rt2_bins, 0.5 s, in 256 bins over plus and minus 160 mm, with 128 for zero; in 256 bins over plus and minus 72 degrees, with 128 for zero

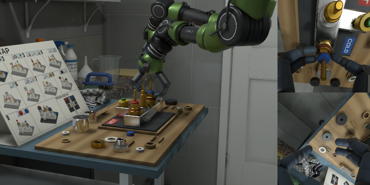R 548 -314 164, 0 0 -100, -75 66 0, 47, tips 0 -33 130, 12 32 130, -12 32 131. L 476 -78 83, -1 0 -100, 100 5 -1, 28, tips 0 23 129, 12 -22 130, -12 -22 130. Base. Camera 52 1174 379, 34 -92 -21, -94 -35 0

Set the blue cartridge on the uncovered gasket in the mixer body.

0 128 128 128 128 128 128 159 128 128 128 128 128 128 128 128 128 128 127 129 128 128 233 204 128 125 129 128 131 129 128 131 129 128 128 128
